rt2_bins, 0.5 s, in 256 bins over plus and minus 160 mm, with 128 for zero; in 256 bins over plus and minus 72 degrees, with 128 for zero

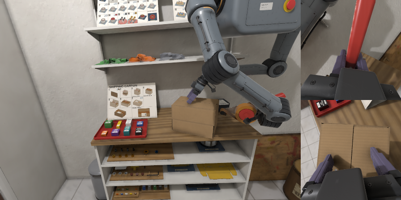R 206 214 211, 19 51 -84, 93 -36 0, 93. L 2 -102 222, 85 -53 -3, -30 -44 -85, 26. Base. Camera -661 553 545, 94 -8 -34, -11 -99 -7

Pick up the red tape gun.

0 128 128 128 128 128 128 0 139 140 123 128 127 127 255 128 128 128
